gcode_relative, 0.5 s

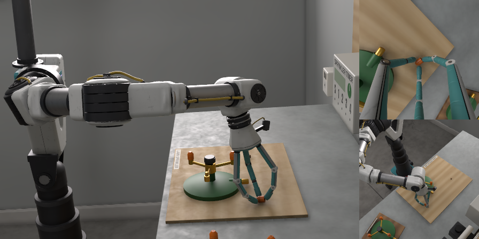R 630 -308 28, 20 -10 -97, 8 -99 11, 22, tips 0 -17 199, 15 8 199, -16 9 200. Base. Camera 451 -1544 718, -1 94 -35, 100 -2 -8

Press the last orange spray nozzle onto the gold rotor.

G91 G1 X0.3 Y0.7 Z1.0 A-12.0 B-23.8 C2.5 S38.8
M100 (thumb) 0.0 -4.8 0.0
M100 (index) 4.7 2.3 0.0
M100 (middle) -3.7 2.3 0.0
